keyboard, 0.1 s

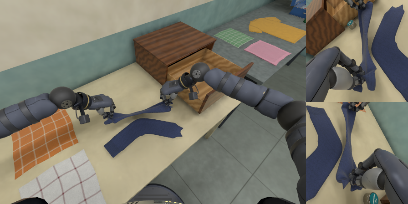R 72 541 410, 0 100 1, -99 0 17, 0, tips 14 40 126, 25 49 125, 6 52 127, -10 42 57, -22 41 52. L -202 540 336, 0 100 0, -77 0 -64, 0, tips 13 -38 126, 24 -50 126, 6 -53 127, -10 -42 57, -22 -41 52. Base. Head 0 53. Camera 640, 0 80 61, 100 0 0

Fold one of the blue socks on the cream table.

R> d4 f14 s16 L> d5 f14 s16
